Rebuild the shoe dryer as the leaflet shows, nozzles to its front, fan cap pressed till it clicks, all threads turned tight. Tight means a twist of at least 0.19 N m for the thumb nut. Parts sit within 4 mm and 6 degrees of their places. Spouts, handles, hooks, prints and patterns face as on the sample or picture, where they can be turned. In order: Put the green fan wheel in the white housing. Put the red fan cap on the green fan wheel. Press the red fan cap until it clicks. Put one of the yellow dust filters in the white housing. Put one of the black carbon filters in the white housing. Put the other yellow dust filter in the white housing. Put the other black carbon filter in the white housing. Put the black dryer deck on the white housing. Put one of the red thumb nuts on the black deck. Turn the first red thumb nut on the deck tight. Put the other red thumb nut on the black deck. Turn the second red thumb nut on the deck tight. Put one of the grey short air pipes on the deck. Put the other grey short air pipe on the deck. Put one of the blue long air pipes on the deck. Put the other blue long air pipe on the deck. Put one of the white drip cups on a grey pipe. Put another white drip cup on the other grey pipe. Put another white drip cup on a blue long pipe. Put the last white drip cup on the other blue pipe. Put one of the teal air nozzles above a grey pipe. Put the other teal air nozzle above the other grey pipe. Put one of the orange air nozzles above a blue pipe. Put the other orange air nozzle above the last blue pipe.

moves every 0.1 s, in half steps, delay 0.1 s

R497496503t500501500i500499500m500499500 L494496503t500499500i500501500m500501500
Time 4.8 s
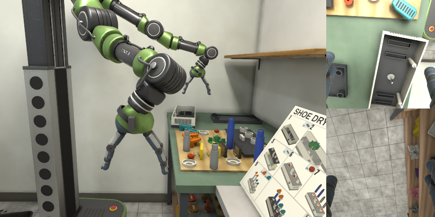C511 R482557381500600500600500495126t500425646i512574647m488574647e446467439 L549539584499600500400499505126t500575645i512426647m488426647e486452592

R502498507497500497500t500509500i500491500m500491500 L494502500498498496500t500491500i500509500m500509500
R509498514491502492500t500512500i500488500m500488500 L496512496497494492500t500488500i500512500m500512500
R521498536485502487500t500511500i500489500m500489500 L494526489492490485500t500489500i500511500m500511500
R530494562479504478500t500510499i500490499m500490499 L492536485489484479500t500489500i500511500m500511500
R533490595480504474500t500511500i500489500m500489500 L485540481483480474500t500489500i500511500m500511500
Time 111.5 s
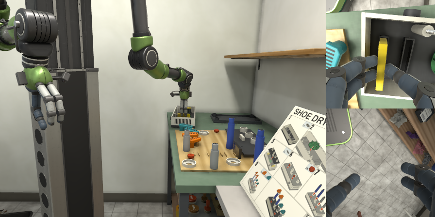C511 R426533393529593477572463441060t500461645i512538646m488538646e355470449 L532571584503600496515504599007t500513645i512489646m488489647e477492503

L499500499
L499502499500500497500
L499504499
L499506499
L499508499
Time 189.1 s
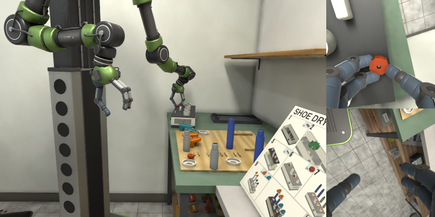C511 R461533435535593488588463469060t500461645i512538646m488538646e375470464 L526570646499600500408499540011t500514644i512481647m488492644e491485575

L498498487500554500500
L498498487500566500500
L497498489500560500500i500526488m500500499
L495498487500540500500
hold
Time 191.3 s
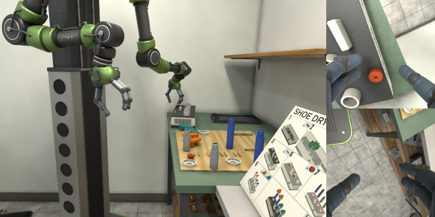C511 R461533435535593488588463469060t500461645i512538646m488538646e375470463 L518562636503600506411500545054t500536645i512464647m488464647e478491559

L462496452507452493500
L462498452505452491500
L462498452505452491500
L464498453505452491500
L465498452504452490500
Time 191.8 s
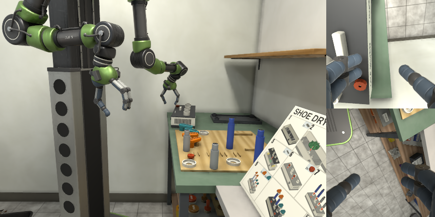C511 R461533435535593488588463469060t500461645i512538646m488538646e375470463 L511562626506599512401504513054t500536645i512464647m488465647e471492551

L468500455505454488500
L470500453504454487500
L472500453502454489500
L475498450501452487500
L478498450501452487500
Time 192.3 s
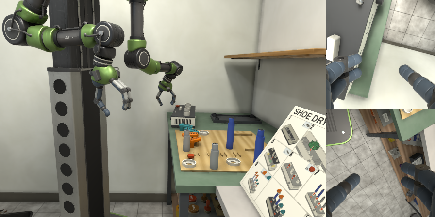C511 R461533435535593488588463469060t500461645i512538646m488538646e375470463 L505562618509598517402512483054t500536645i512464647m488465647e466492545

L479500449498452487500
L484500450497454486500
L486500450497454486500
L491500448495454485500
L493500445495454485500
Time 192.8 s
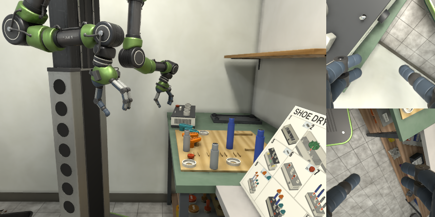C511 R461533435535593488588463469060t500461645i512538646m488538646e375470463 L502562608512597520415521451054t500536645i512464647m488465647e461491537

L500498443492454485500
L504498439491454486500
L511498437489454485500
L518500433488454486500
L525500428485454487500
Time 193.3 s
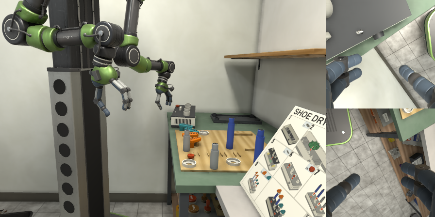C511 R461533435535593488588463469060t500461645i512538646m488538646e375470463 L503562594516597519442525423054t500536645i512464647m488465647e454489528

L533500425485454489500
L544500419484454491500
L554498417483454495500
L564500412480454498500
L573500415479454502500
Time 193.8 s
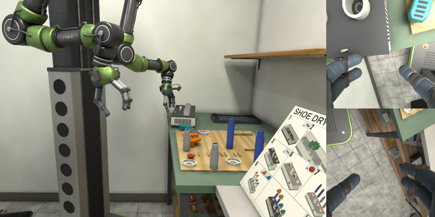C511 R460533435535593488588463469060t500461645i512538646m488538646e375470463 L512562577515598514472518406054t500536645i512464647m488465647e448487528

L578500417480456507500
L581500423481456509500
L579502429482456511500
L576504431483456509500
L571508437486456509500
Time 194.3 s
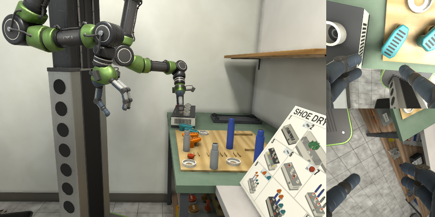C511 R461533435535593488588463469060t500461645i512538646m488538646e375470463 L528562561505600505502505400054t500536645i512464647m488465647e449489538

L563514443488460508500
L545528463492470506500
L526536478494482503500
L511532491
L503518497
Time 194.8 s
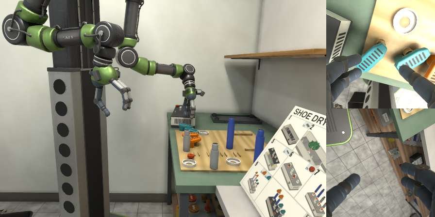C511 R461533435535593488588463469060t500461645i512538646m488538646e375470463 L536567553500600500522500402054t500536645i512464647m488465647e454491543

L500506500
hold
hold
hold
B503493500
B507480500
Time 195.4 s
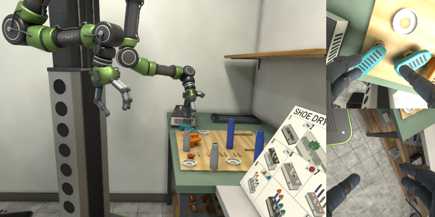C511 R461533434535593488588463469060t500461645i512538646m488538646e375470463 L537568553500600500522500403054t500536645i512464647m488465647e454491542

B513465500
B517454500
B520446499
B521441499
B521442500
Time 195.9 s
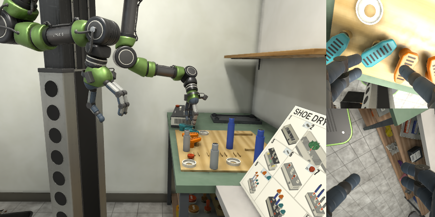C511 R461533412535593488588463469060t500461645i512538646m488538646e376470446 L537568530501600500522500402054t500536645i512464647m488465647e454491524

B520447500
B516456500
B512467500
B507482500
hold
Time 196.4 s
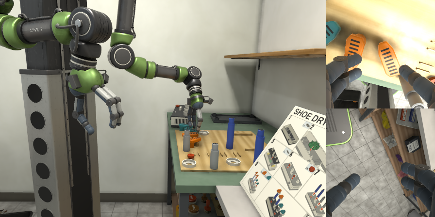C511 R461534385535593488588463469060t500461645i512538646m488538646e376470415 L537568504500600500522500402054t500536645i512464647m488465647e455491495

hold
hold
hold
hold
hold
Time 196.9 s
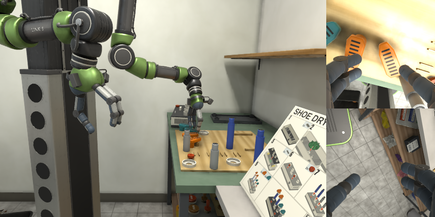C511 R461533388535593487588463469060t500461645i512538646m488538646e376470416 L537568506500600500522500402054t500536645i512464647m488465647e455491495

hold
hold
hold
hold
L499484501
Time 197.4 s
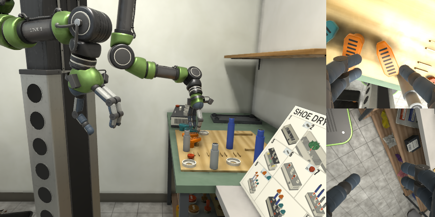C511 R461533387535593488588463469060t500461645i512538646m488538646e376470415 L537568505500600500522500402054t500536645i512464647m488465647e455491495

L500468494500498500500
L507456466500490500500
L511456434500478500500
L511460405500468500500
L505466388500460500500
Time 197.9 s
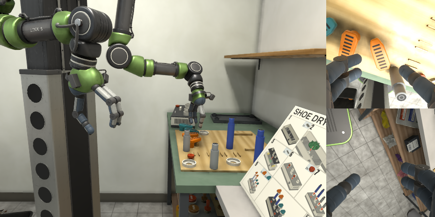C511 R461533387535593488588463469060t500461645i512538646m488538646e376470415 L539561499500600500529500404054t500536645i512464647m488465647e452490495

L491464383497456500500
L475462385497454500500
L454468387497454500500
L442484395499456499500
L445530418499466499500
